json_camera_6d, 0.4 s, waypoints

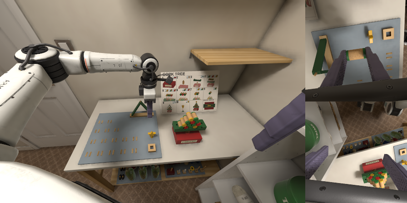R 271 93 175, 0 76 65, -94 -23 26, 128. L -16 55 544, -1 76 65, 7 65 -76, 43. Base. Head 20 41. Camera 569, 0 -76 -66
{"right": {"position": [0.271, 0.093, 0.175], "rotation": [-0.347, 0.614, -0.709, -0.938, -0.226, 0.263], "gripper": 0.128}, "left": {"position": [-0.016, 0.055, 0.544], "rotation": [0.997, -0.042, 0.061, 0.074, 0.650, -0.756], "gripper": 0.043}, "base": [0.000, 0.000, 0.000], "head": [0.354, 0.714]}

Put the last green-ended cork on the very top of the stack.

{"right": {"position": [0.271, 0.093, 0.175], "rotation": [-0.347, 0.614, -0.709, -0.938, -0.227, 0.262], "gripper": 0.128}, "left": {"position": [0.127, 0.040, 0.498], "rotation": [0.997, -0.046, 0.057, 0.073, 0.653, -0.754], "gripper": 0.031}, "base": [0.000, 0.000, 0.000], "head": [0.354, 0.714]}
